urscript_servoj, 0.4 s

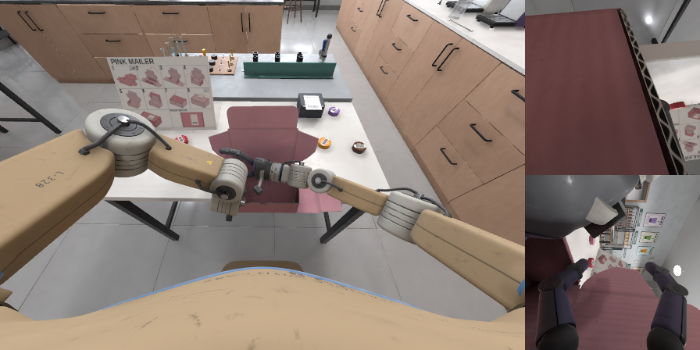R joints 42 11 -71 66 -11 23 38, 441 114 137, 24 97 -5, 1 4 100, 86, tips 0 -44 147, 0 58 147. L joints 78 -2 -120 93 -74 -51 101, 417 106 19, 60 8 -79, -1 100 9, 3, tips 0 15 145, 0 -5 143. Torso joints 517. Base. Head 0 56. Camera 87 -1 595, 56 0 -83, 0 -100 0
servoj([0.7350, 0.1892, -1.2384, 1.1561, -0.1955, 0.3993, 0.6604]) # right
rq_move(82) # right
set_thumb([0.000, -0.044, 0.147]) # right
set_index([0.000, 0.058, 0.147]) # right
servoj([1.3598, -0.0379, -2.0897, 1.6277, -1.2872, -0.8883, 1.7596]) # left
rq_move(248) # left
set_thumb([0.000, 0.015, 0.145]) # left
set_index([0.000, -0.005, 0.143]) # left
set_torso([0.517])
set_base([0.000, 0.000, 0.0000])
set_head([0.0016, 0.9765])

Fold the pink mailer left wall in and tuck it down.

servoj([0.7290, 0.1769, -1.2500, 1.1099, -0.1926, 0.4202, 0.6436]) # right
rq_move(4) # right
set_thumb([0.000, -0.086, 0.135]) # right
set_index([0.000, 0.058, 0.146]) # right
servoj([1.3605, -0.0386, -2.0871, 1.6272, -1.2817, -0.8849, 1.7557]) # left
rq_move(254) # left
set_thumb([0.000, -0.002, 0.137]) # left
set_index([0.000, 0.014, 0.132]) # left
set_torso([0.516])
set_base([0.000, 0.000, -0.0002])
set_head([0.0017, 0.9749])
